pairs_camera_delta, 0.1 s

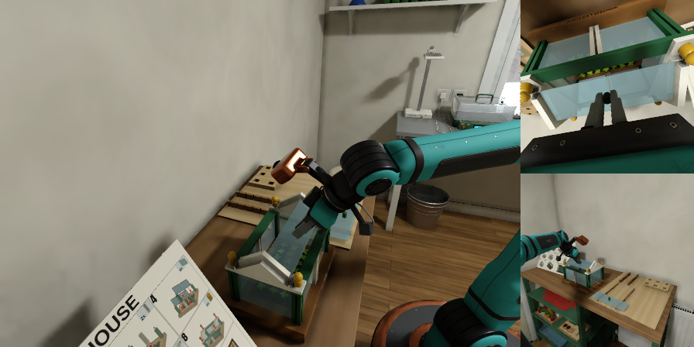R 92 131 677, -48 63 61, -43 44 -79, 12. Camera 620, -4 -88 -47

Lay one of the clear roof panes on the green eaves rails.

position x=+0 y=+0 z=+0 rotation rx=+0.0 ry=+0.1 rz=+0.0 grip=+13
